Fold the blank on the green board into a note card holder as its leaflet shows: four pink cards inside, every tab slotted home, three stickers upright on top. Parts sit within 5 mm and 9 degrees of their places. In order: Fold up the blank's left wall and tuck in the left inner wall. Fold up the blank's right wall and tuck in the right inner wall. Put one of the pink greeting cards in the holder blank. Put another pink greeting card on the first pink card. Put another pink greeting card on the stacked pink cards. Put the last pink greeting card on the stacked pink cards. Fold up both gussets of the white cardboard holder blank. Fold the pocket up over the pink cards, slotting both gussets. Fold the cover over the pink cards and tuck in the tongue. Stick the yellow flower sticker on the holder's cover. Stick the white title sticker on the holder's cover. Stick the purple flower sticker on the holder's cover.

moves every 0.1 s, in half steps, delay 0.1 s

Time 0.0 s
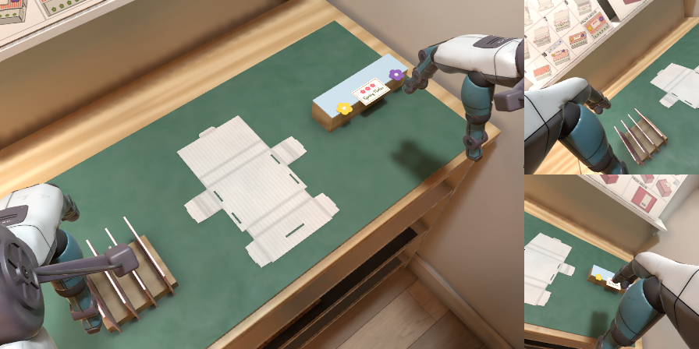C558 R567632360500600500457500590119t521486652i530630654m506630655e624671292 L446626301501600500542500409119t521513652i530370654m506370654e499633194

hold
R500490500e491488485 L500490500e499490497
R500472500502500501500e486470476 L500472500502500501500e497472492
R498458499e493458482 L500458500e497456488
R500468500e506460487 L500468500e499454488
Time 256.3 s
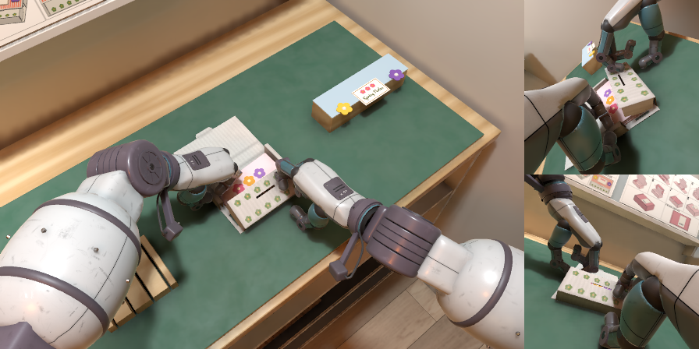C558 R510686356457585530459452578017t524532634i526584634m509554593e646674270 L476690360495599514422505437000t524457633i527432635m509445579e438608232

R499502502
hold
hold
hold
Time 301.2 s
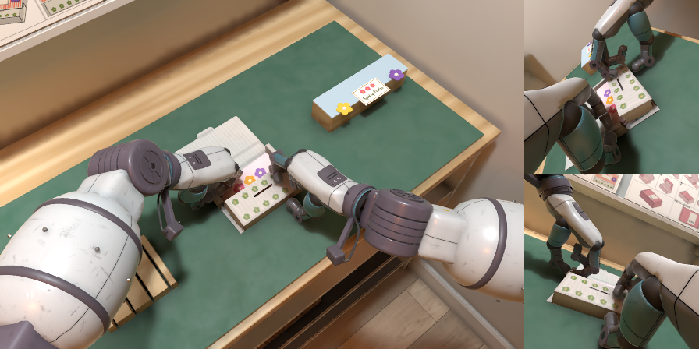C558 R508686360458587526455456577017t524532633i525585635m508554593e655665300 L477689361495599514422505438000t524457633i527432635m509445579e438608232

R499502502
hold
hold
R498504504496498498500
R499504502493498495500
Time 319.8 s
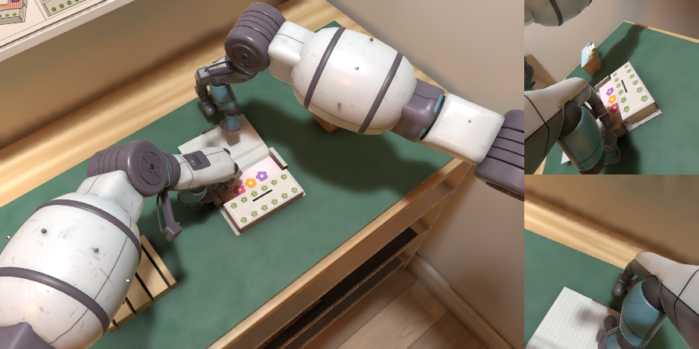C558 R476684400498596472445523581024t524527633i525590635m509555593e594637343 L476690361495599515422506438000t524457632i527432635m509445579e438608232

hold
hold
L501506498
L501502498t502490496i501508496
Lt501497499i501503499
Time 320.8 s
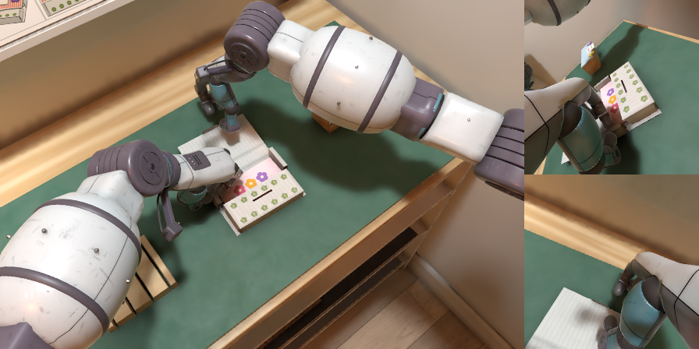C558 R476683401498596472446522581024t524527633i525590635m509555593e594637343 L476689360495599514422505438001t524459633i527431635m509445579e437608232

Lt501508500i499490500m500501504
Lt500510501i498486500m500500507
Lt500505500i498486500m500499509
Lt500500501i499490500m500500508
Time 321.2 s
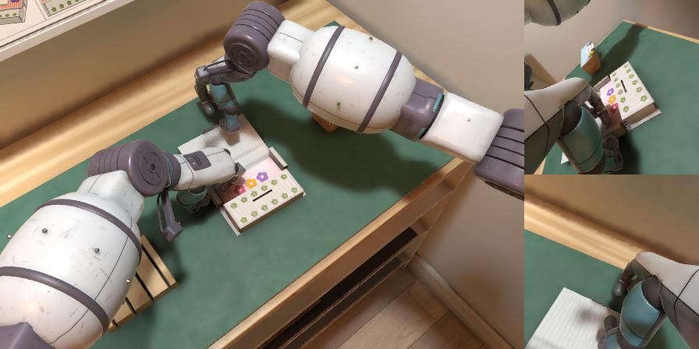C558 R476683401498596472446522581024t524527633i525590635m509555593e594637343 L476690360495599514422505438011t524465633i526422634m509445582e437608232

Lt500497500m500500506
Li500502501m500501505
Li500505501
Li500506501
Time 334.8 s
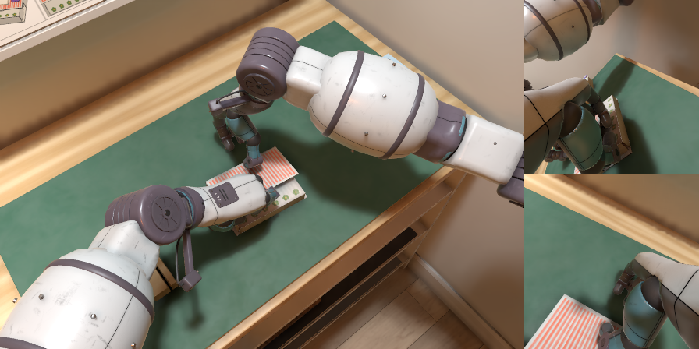C558 R487685380508594466447533578037t523519642i523597644m509554593e604643339 L493686348508595530416523451000t524457633i527426635m509446593e436614216

hold
hold
hold
R499506502501500503500
R499506502503500503500
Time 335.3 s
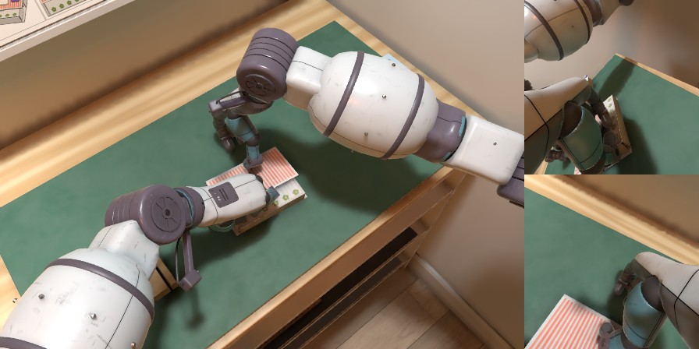C558 R487685380508594466447533578037t523519642i523597644m509554593e604643339 L493686348508595530416523451001t524457633i527426635m509446593e436614216

R499506502504500502500
Rt498501501
hold
hold
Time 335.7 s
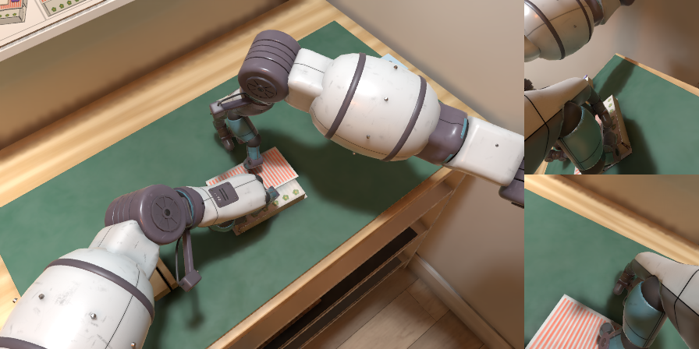C558 R487685380507594467447532579037t523518642i523597644m509554593e604643339 L493686348508595530416523451001t524457633i527426635m509446593e436614216

R498492504t498501500 L498514499
R498476504502500501500t499501499 L498512499
R505462502505500504500t501501498i500499498 L498498499
R520458500507500505500t502501497i500499497 L498482499501500498500t500506503
R542462494511502509500t501502499i500499500 L494464499501496494500e489482491
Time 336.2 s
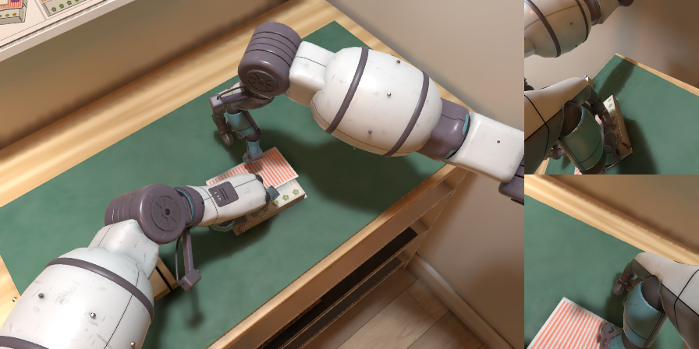C558 R487680381506595469447530579036t522520642i523597643m509554593e605643340 L493685348508595529416522451002t525459634i527426635m509446593e436613216

R561468492518504513500t501505499i501495499m500500498 L487452499499490488500t500500499i500498501
R576478486522504514500t501502495i501497495m500500501 L474460495494478480500t500497498
R582480484523504517500t501503493i501497492m500500501 L462470492490466469500
R581480486523504517500i501499494m500500501 L450476493486460463500t499499498i499498500
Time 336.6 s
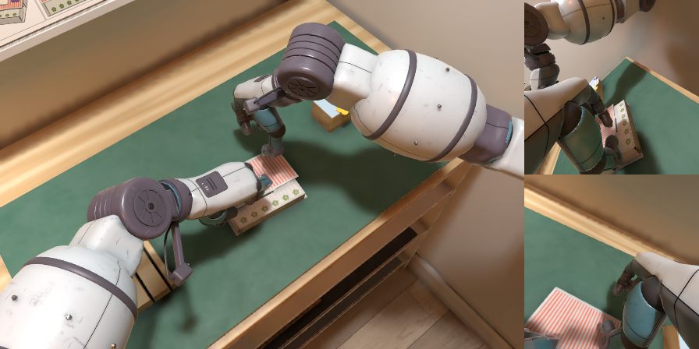C558 R498673379497598481447515583030t523524639i524592641m509554592e622646339 L490677347514595528423528443006t525462635i527425636m509446593e433610213

R576482488522504514500t501502498i501497498 L447480492486456459500
R548492491512504508500t500502499e567500486 L444482493486454459500t499502499i499497499e495498452
Rt500501502i500497500m500500499 L445484491486454459500t500501500i500498500e492494453
R500502500500500500500t501505499i501494498m500500496 L443484490486454459500t500503500i499497500e493490456
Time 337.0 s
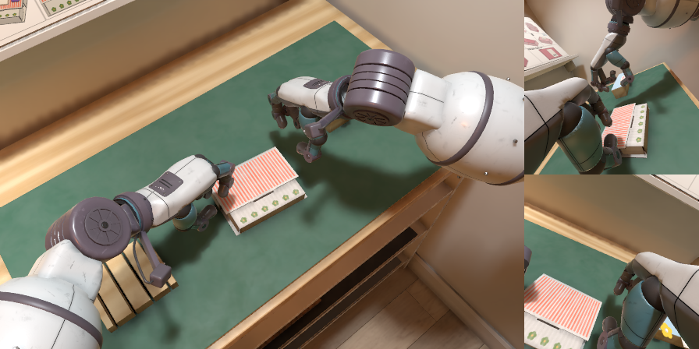C558 R513669377486599496449496586027t524525634i525590635m509554593e643648334 L480671346532591525455538419006t524461633i526423635m509446593e432610203

Rt500500499i499500500m500500501 L444486488486454459500t501501500i500499500e493490456
R500502500t500500499i500501501m500500501 L448480490487454459500t500504500i499497500e491484457
Rt500499500 L453484488488458462500i500497500e490478463
Ri500501500 L471492491493474477500
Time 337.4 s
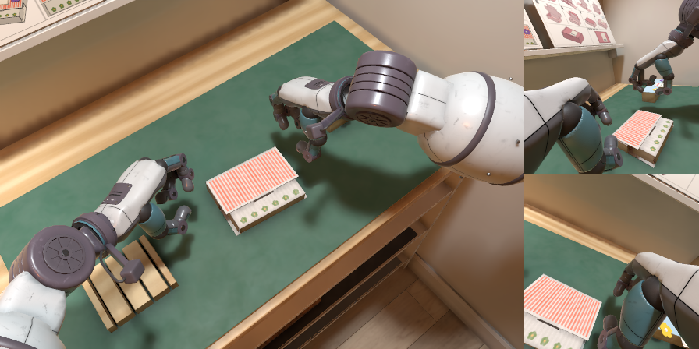C558 R513669377486599496449496586024t524527633i525588635m509554592e643648334 L468666344550581530497536407010t524463633i526420635m509446593e430607194

L489496500i500499500
hold
L502504501500500500500
L500500500
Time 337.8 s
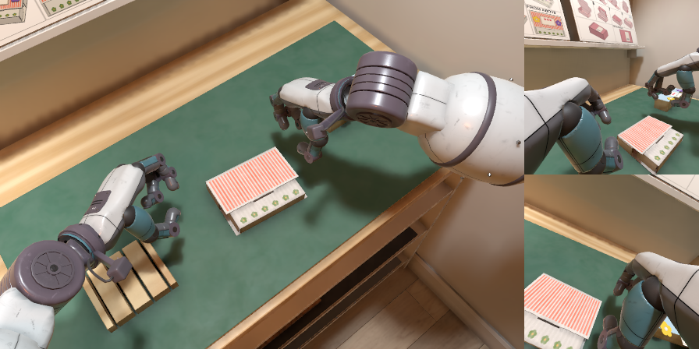C558 R513669377486599496449496586024t524527633i525589635m509554593e644648334 L465665343555577533512532406013t524466633i526418635m509446593e429605191

hold
R501500498
R501500498
hold
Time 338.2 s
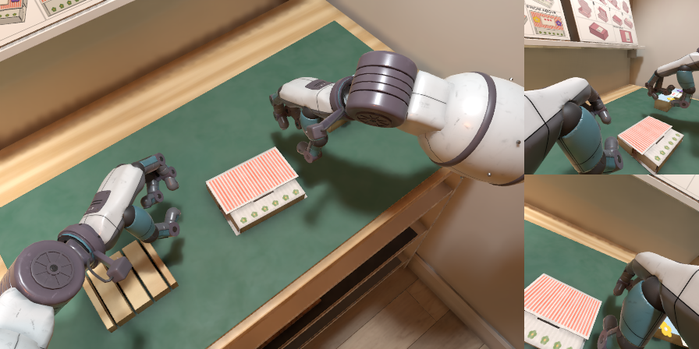C558 R513669377486599496449496586024t524527633i525589635m509554593e643648334 L465665343555577533512532406013t524466633i526418635m509446593e429605191

hold
Lt505498501i499496502m500500501
Lt531483503i499479510m499500518
Lt553461494i501439506m497464555
Lt555440477i507421490m497399553
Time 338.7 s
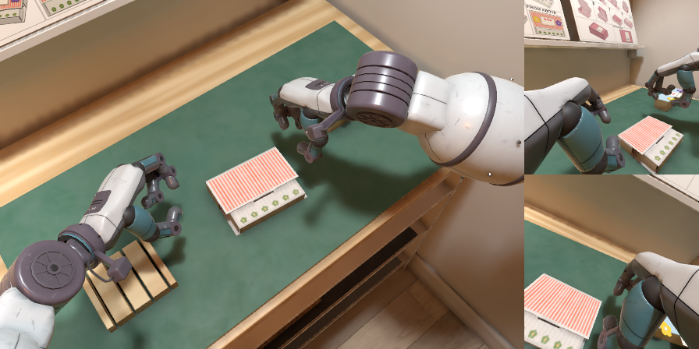C558 R513669377486599496449496586024t524527633i525589635m509554593e644648334 L465665343555577533512532406013t532463635i525412639m508447597e429605191

Lt530431462i509431476m499375517
Lt498440461i511463477m501405483
Lt486462473i507486487
Lt488484488i503502501m500491493
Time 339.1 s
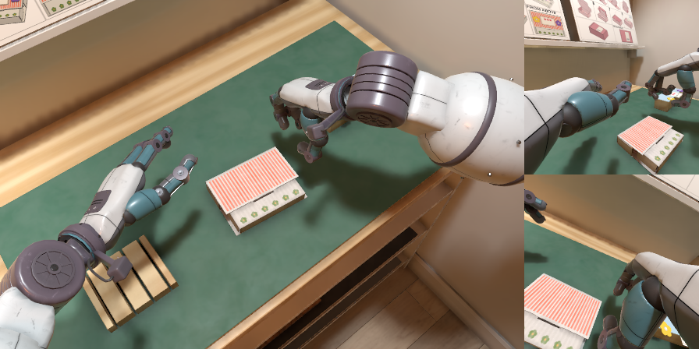C558 R513669377486599496449496586024t524527633i525589635m509554593e644648334 L465665343555577533512532406042t588389602i533326624m506327641e429605191

Lt496507506i494525520m499526516
Lt493528517i489563533m499584518
Lt480545517i490596525m501619479
Lt464555504i497584508m503596445
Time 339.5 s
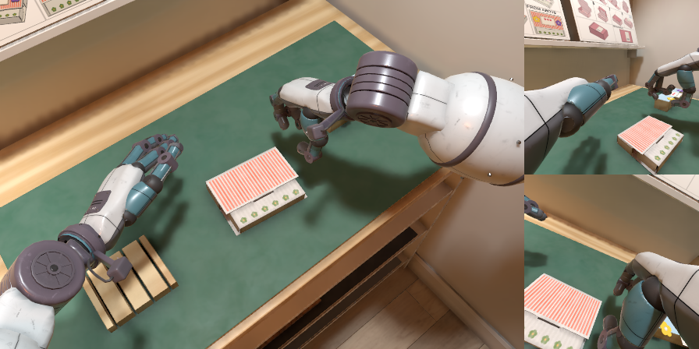C558 R513669377486599496449496586024t524527633i525589635m509554593e644648334 L465665343555577533512532406010t574383600i530355647m505350651e429605191

Lt464546497i500550496m502545444
Lt475530493i501519496
Lm501501491
Lt495502496i501504499
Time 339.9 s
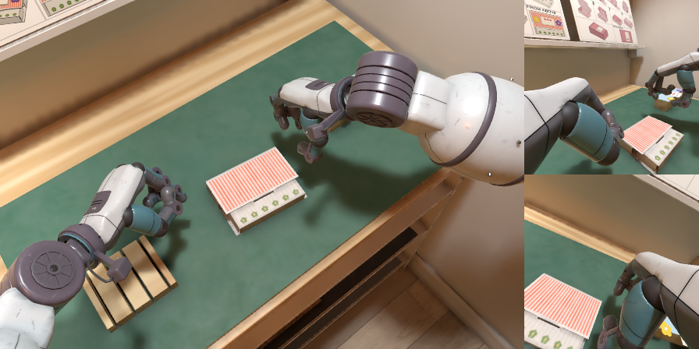C558 R513669377486599496449496586024t524527633i525589635m509554593e644648334 L465665343555577533512532406000t537441606i525436655m508446596e429605191

Re494512489 Lt498501498i500502499
Re481530468 Lt498501498i500503499
Re471544452
Re465546445 Li500502500
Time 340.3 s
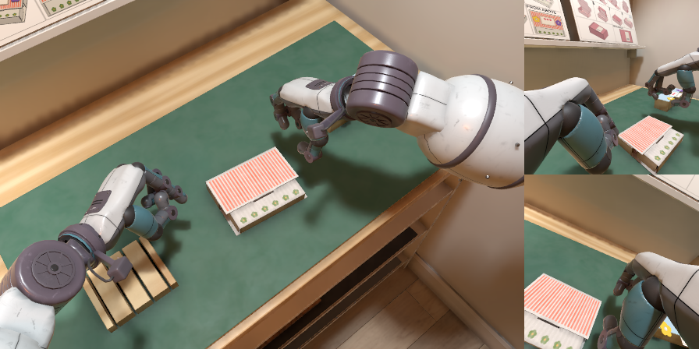C558 R513669377486599496449496586024t524527633i525589635m509554593e642651331 L465665343555577533512532406000t531445601i526439654m509446593e429605191

Re462544444 Lt500500499
Re458542442
R501502498e456538441
Re452536440
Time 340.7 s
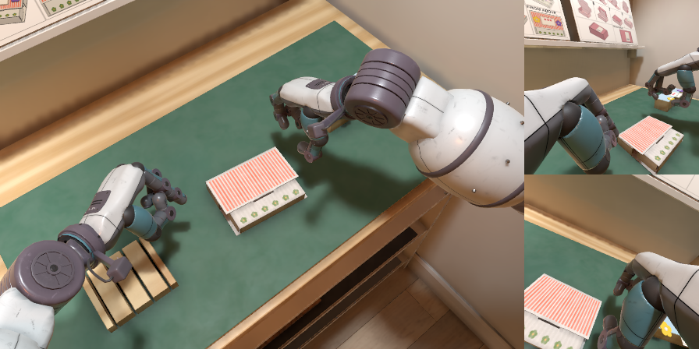C558 R513668377486599496448496586024t524527633i525589635m509554593e634660319 L465665343555577533512532406000t530446600i526440654m509446593e429605191

Re450532441
R498502499501500498500e447528442
Re445524441
Re444522440
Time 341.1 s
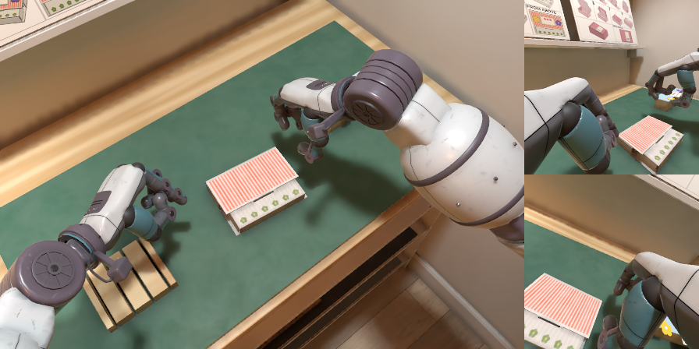C558 R513669377486599496448496586024t524527633i525589635m509554593e624667306 L465665343555577533512532406000t530446600i526440654m509446593e429605191

R501502498e442520439
Re441516441
Re453508457
R498500499
